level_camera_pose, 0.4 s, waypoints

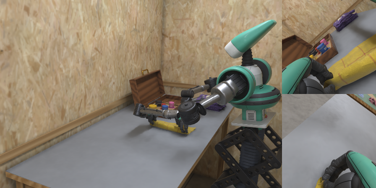R 284 664 1621, 14 99 2, -48 9 -87, 0, tips 14 44 122, 23 55 124, 5 55 123, -10 43 56, -22 42 51. L 88 663 1730, 16 91 37, -41 41 -82, 0, tips 18 -46 121, 24 -59 125, 6 -54 123, -10 -43 56, -22 -42 51. Base. Camera 690, 1 26 96, 100 -2 0
R571666655514599502452509413000t500500500i500500500m500500500r500500500l500500500 L522666683516591537459541418000t500500500i500500500m500500500r500500500l500500500 B500500500

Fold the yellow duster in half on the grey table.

R570667654513599503452509413000t505526486i498488495m500487494r500500499l501499500 L521667681517591538459541419000t502478488i497516493m500510495
